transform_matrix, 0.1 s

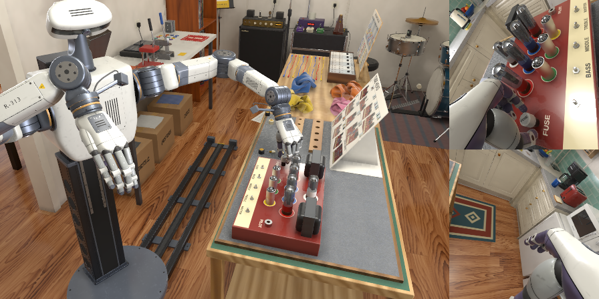R 523 -166 337, 0 0 -100, 100 0 0, 96, tips 15 -12 123, 21 106 124, 4 106 125, -13 107 122, -28 104 102. L 513 478 96, 0 3 -100, -92 39 1, 18, tips 15 -23 124, 15 -70 125, 7 -43 74, -10 -41 66, -22 -39 59. Base. Camera 1146 -461 788, -61 61 -51, 70 71 2
right matrix: 0.000 1.000 0.000 0.523 1.000 0.000 0.001 -0.166 0.001 0.000 -1.000 0.337; gripper: 0.096; thumb: 0.015 -0.012 0.123; index: 0.021 0.106 0.124; middle: 0.004 0.106 0.125; ring: -0.013 0.107 0.122; little: -0.028 0.104 0.102
left matrix: -0.390 -0.921 -0.002 0.513 -0.921 0.389 0.031 0.478 -0.028 0.014 -1.000 0.096; gripper: 0.018; thumb: 0.015 -0.023 0.124; index: 0.015 -0.070 0.125; middle: 0.007 -0.043 0.074; ring: -0.010 -0.041 0.066; little: -0.022 -0.039 0.059
base: 0.000 0.000 0.000

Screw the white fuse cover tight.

right matrix: 0.000 1.000 0.000 0.524 1.000 0.000 0.000 -0.166 0.000 0.000 -1.000 0.336
left matrix: -0.043 -0.999 0.006 0.513 -0.999 0.043 0.029 0.477 -0.030 -0.005 -1.000 0.096; thumb: 0.016 -0.023 0.124; little: -0.021 -0.039 0.059
